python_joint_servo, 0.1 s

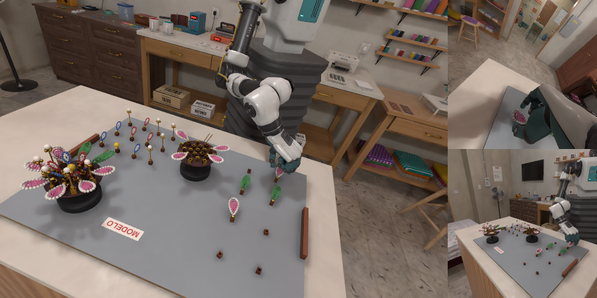R joints 8 15 103 44 -83 -34, 449 -210 43, -5 10 -99, 73 68 4, 22, tips 15 21 124, 15 72 126, 6 44 74, -9 40 66, -21 39 60. Torso joints 459. Base. Camera 852 -617 475, -71 36 -60, 33 93 16
arm.servo_j([0.142, 0.257, 1.804, 0.760, -1.445, -0.597])
arm.gripper.move(0.022)
arm.move_thumb(0.015, 0.021, 0.124)
arm.move_index(0.015, 0.072, 0.126)
arm.move_middle(0.006, 0.044, 0.074)
arm.move_ring(-0.009, 0.040, 0.066)
arm.move_little(-0.021, 0.039, 0.060)
torso.move(0.459)
base.move(0.000, 0.000, 0.000)

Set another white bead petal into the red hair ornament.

arm.servo_j([0.141, 0.252, 1.791, 0.757, -1.434, -0.607])
arm.move_thumb(0.014, 0.022, 0.124)
